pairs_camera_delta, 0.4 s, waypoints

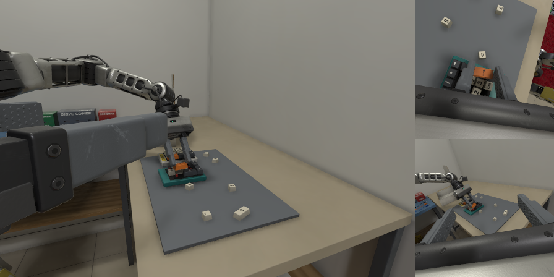R -92 -12 154, 35 -19 92, 94 11 -33, 110. L -75 59 587, 29 92 -27, -86 13 -49, 34. Camera 299, 2 -96 -28

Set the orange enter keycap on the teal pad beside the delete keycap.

R: position x=+0 y=+0 z=+0 | L: position x=-11 y=+8 z=-2 rotation rx=-0.2 ry=+8.5 rz=+2.4 grip=-2
